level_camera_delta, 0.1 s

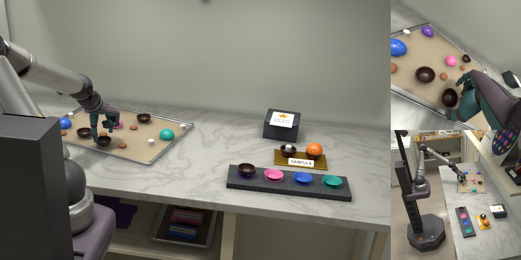R -280 715 1386, 0 100 0, 47 0 88, 42, tips 15 7 124, 15 86 125, 6 44 74, -10 40 66, -21 39 60. Base. Camera 763, 2 45 90, 100 -4 0

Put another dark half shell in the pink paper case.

R499502500500499501499t500500500i500500500m500500500r500500500l500500500 B500500500
